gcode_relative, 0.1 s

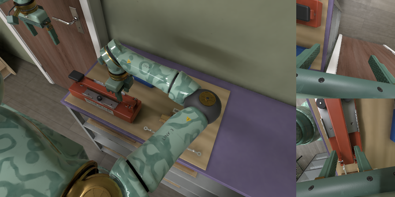R 410 -66 147, 0 0 -100, 100 -1 0, 38. L 462 329 239, 0 0 -100, 0 100 0, 110. Base. Camera 101 -322 739, 48 23 -85, 44 -90 1

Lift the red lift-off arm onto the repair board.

T1 G91 G1 X-0.4 Y0.0 Z-5.3
